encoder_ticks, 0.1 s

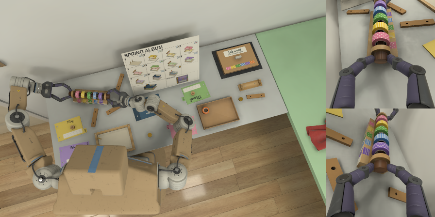R joints 63 16 -63 93 -42 -17 122, 473 94 55, 31 83 -46, 87 -5 49, 22, tips 0 -20 146, 0 19 146. L joints 101 38 -125 38 -63 80 97, 492 330 57, 1 -79 -61, -99 6 -9, 22, tips 0 20 145, 0 -19 146. Torso joints 387. Base. Camera 101 -214 1264, 24 -1 -97, 0 -100 1
2766,2226,1330,3101,1574,1853,3441,22,0,-20,146,0,19,146,3200,2481,624,2483,1331,2953,3147,22,0,20,145,0,-19,146,387,0,0,2048

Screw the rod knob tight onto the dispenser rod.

2764,2226,1331,3098,1576,1857,3440,7,0,-7,141,0,-1,138,3200,2481,623,2483,1331,2952,3148,7,0,9,141,0,0,139,387,0,0,2048
